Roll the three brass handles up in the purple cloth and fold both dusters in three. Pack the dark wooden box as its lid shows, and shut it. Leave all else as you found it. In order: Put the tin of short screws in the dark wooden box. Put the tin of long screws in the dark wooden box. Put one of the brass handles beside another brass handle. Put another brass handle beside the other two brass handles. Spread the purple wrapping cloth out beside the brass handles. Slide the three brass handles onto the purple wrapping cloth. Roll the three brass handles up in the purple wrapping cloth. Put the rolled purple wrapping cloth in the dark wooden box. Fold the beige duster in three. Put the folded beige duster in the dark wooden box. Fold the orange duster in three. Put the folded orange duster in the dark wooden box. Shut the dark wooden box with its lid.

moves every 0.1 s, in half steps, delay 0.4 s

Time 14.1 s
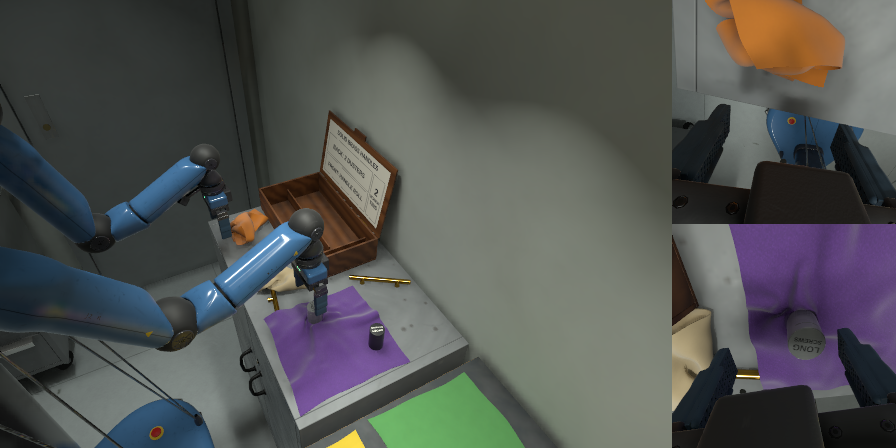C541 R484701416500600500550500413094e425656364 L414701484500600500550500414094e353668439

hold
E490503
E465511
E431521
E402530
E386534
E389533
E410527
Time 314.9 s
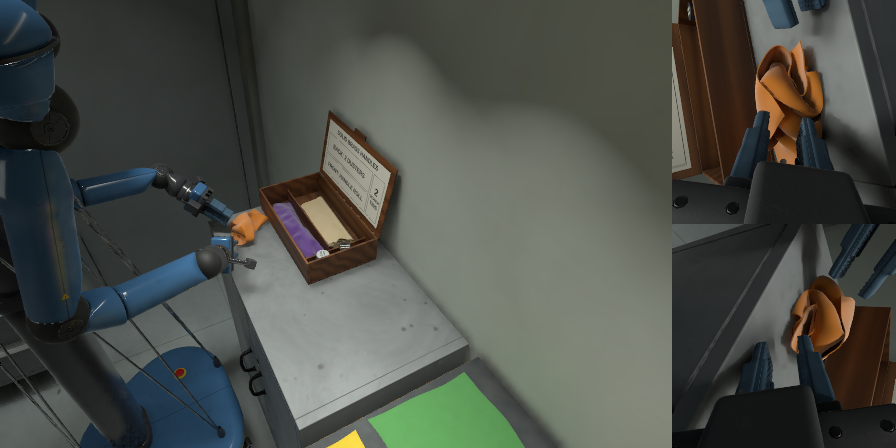C541 R424714474500557582500418557023e375654369 L418706498581556482445583512029e311651459

R498500514 L505500497
R498500514
R497500516 L502500499
R496500520 L504500499
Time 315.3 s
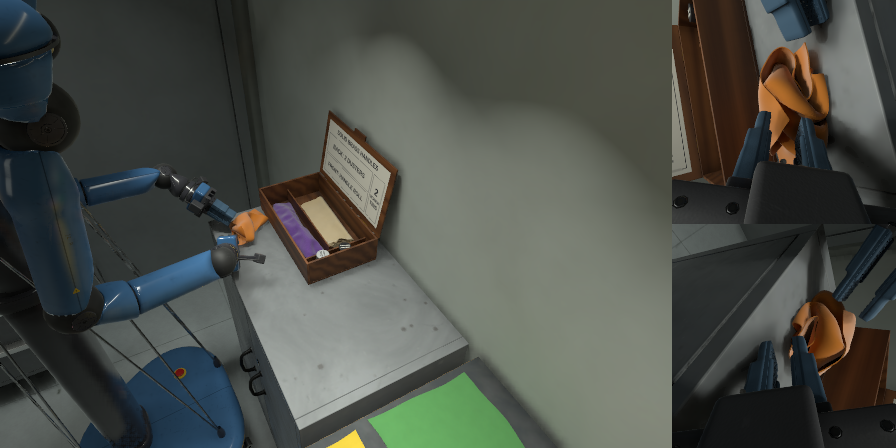C541 R424714477490556582493417556016e378656373 L419706497581556482445583512024e311652461

R496498522
R494498519
R497500512 L500498500
hold
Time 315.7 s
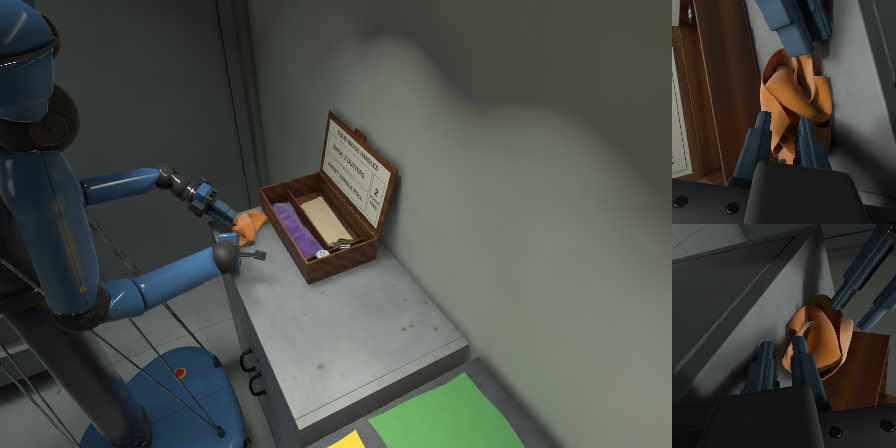C541 R423715480490557582493418556016e380656375 L420706497581556482446583512024e311652462

hold
L500500500
R500500500500500500495 L502500499
L514498496
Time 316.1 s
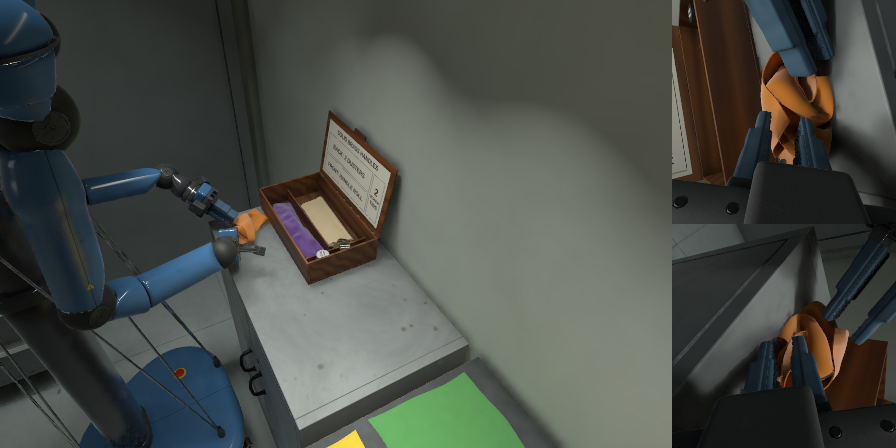C541 R422715484490557582493418556016e382656375 L421706497581556482446583512024e311652462

R500502500500500500491 L523498494
L523498492
R500502500500500500491 L521498494
L514498496
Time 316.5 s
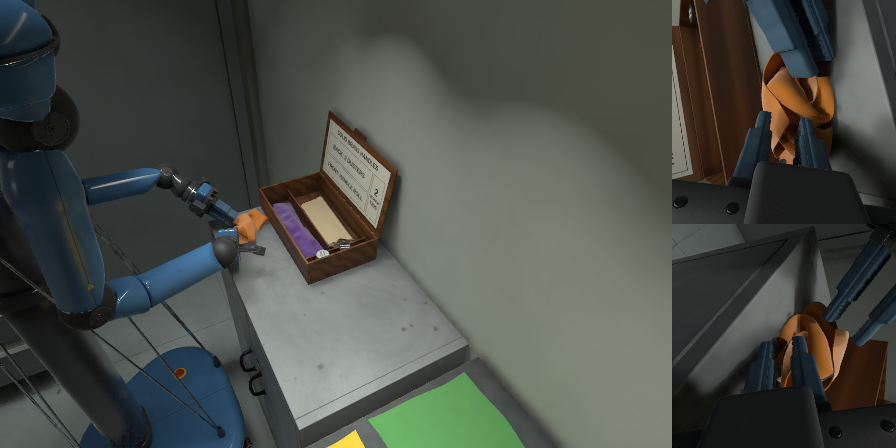C541 R422715483490557582493418556016e382656375 L422706496581556482445583512024e311652463

R500500500 L509498498
hold
R500500500
hold
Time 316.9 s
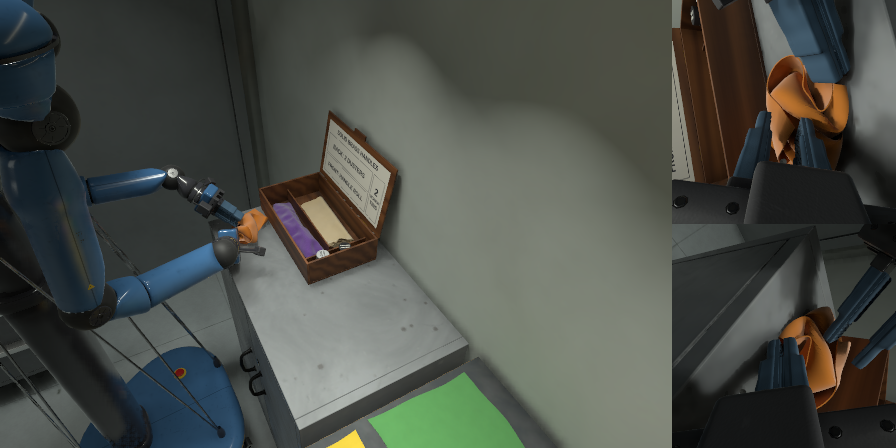C541 R422715483490557582493418556002e382656376 L426705495581556482445583512024e312653466

hold
L505492497
L509484497
L513488498
L516494496
L518498497
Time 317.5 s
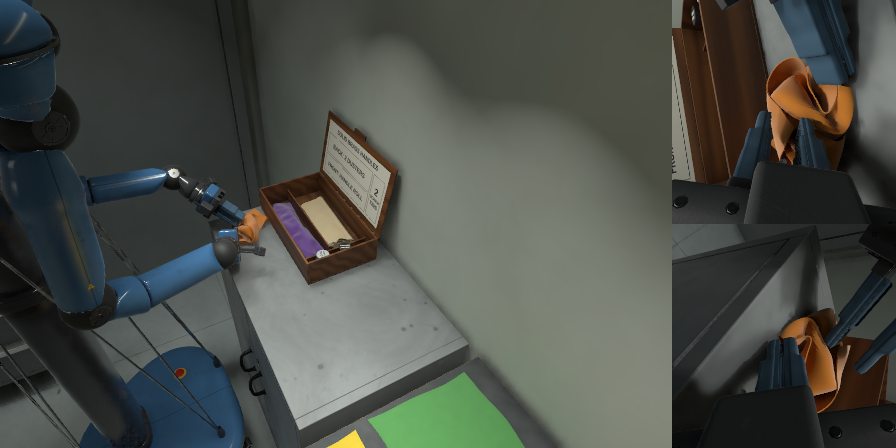C541 R423715484490557582493418556002e382657376 L427705495581556482445583512024e312653467

L516500496
L511500497
hold
L500498500
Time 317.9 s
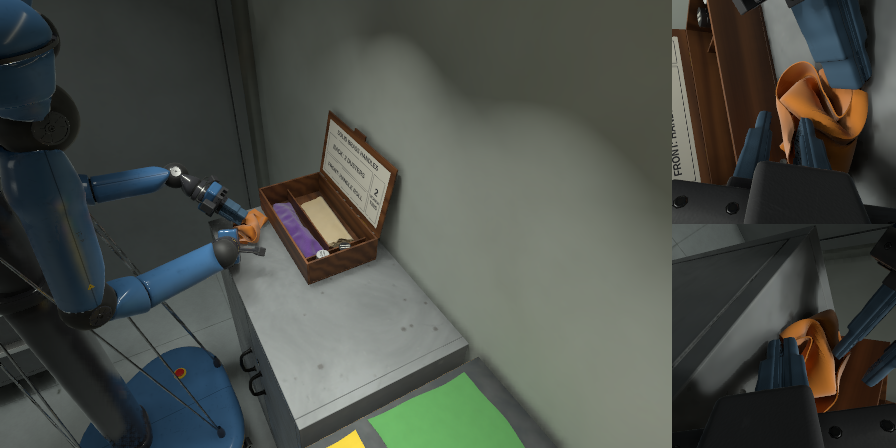C541 R422715484490557582493418556002e382657376 L430703494581556482446583512024e314654469

hold
hold
hold
hold
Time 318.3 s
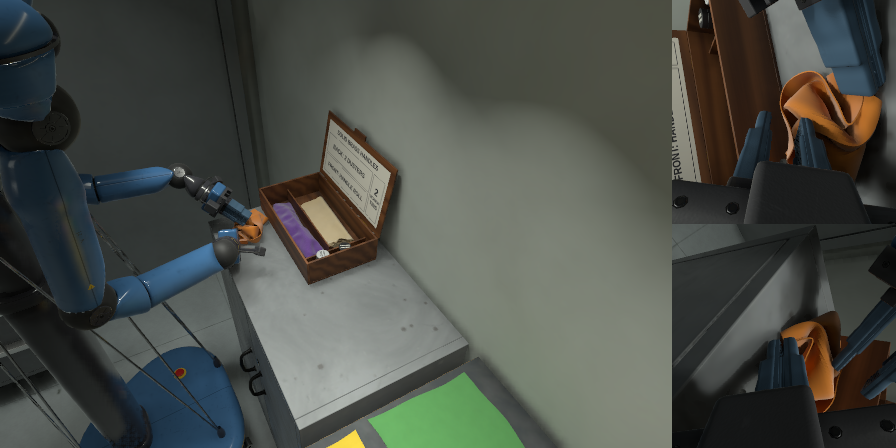C541 R423715484490557582493418556002e382657376 L432703494581556482445583512024e314654470

hold
R504494487498500499500 L485488510500496508500
R508488473496500499500 L472476519501490519500
R510486467496500501500 L466474523502488521500
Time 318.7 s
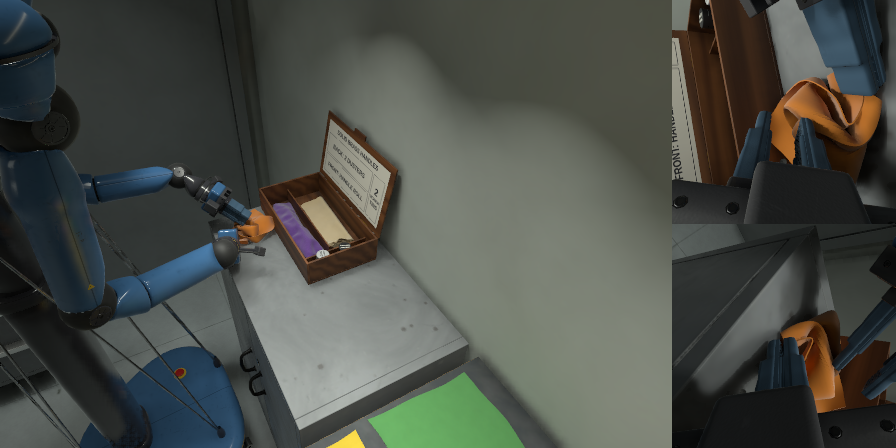C541 R423715484490557582493418556002e382657376 L432703494581556482445583512024e314654470

R509486469496500501500 L468476524502490521500
R508488471494500498500 L471480529501490523500
R506492473494500498500 L474482532501490523500
R505492474496500499500 L477486535501488523500
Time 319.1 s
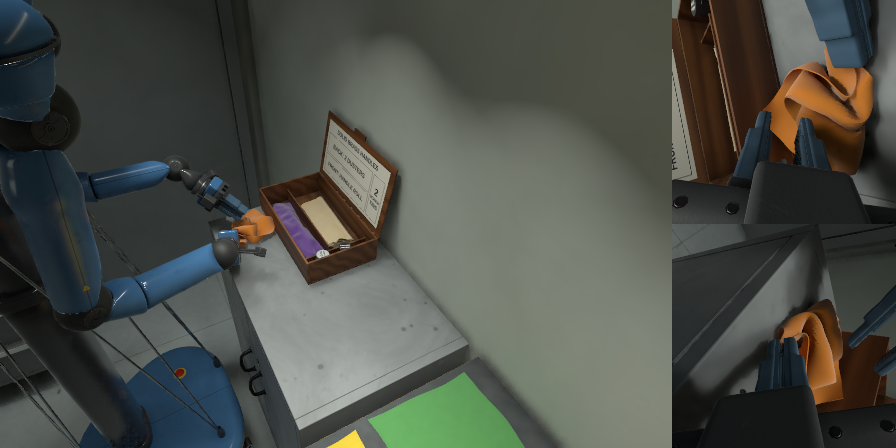C541 R424713479490558580493419558002e379656374 L427699497575564487436576509024e312654468

R507492477496500499500 L477490537501488525500
R504494478496500501500 L478490539501488525500
R504494478496500501500 L478490539503488526500
R504494478496500499500 L479492542503488526500
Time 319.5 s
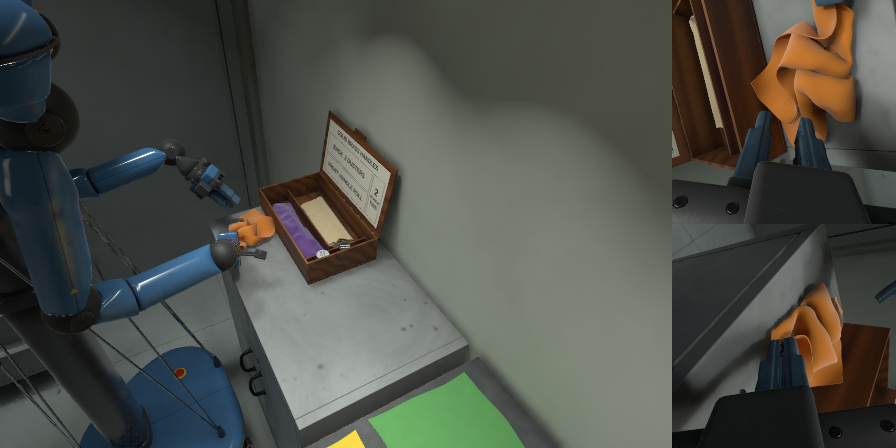C541 R425711472490561578492421561002e376655372 L421695504564577493423564504024e315654468

R504494478496500499500 L479492544501488525504
R502496480496500501500 L480492546501488525500
R502496480496502501500 L482494547503488526500
R501496482496500499500 L483496549502488528500
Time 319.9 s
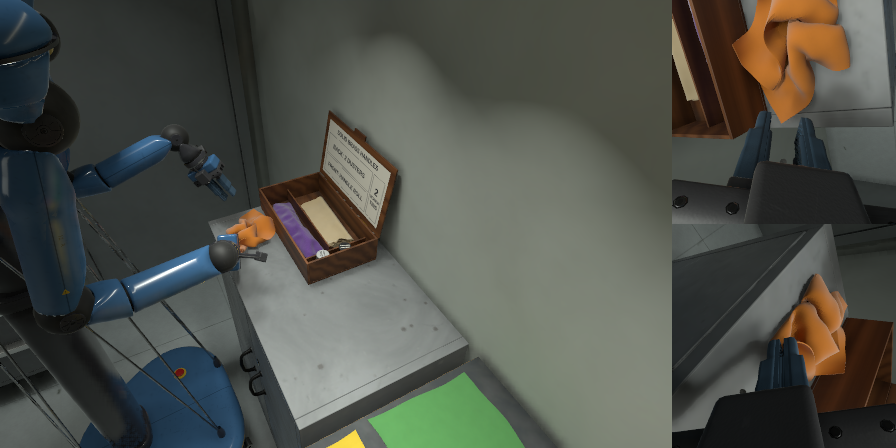C541 R427709467491564577492423563002e373654372 L416693513548588500412548497024e321656471

R501496482496500499500 L483496551500488527500
R501498484496500499500 L484496554501488525500
R500500485496500499500 L487498550501488523500
L493500531502492515500
